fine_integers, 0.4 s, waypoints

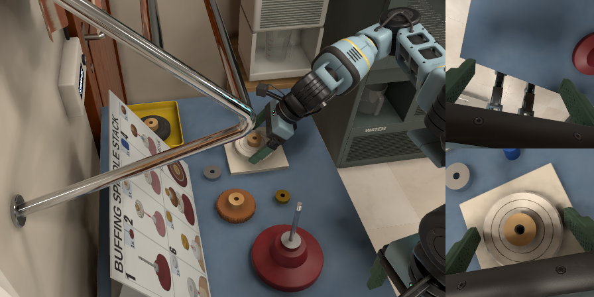R 374 -520 36, 53 -22 -82, -37 -93 1, 110. L 428 58 276, 0 0 -100, 0 -100 0, 110. Base. Camera 730 188 828, -25 -65 -72, -94 34 2
37430,-52028,3560,28379,-5376,8898,11000,42838,5750,27608,-31414,0,-1,11000,0,0,0

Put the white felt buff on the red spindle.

37421,-52022,2898,28375,-5370,8907,11000,42835,5748,27613,-31415,-1,-1,11000,2,2,0
